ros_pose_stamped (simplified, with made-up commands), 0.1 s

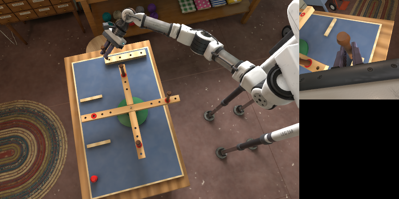R 855 -422 126, 71 42 -57, 51 -86 0, 14. Base. Camera 756 177 1062, -7 -31 -95, -97 22 0
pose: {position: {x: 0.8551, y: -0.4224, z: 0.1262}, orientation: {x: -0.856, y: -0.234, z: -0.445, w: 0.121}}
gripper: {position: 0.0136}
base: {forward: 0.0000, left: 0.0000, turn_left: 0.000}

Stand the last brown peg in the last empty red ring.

pose: {position: {x: 0.8770, y: -0.3805, z: 0.1486}, orientation: {x: -0.855, y: -0.235, z: -0.446, w: 0.122}}
gripper: {position: 0.0000}
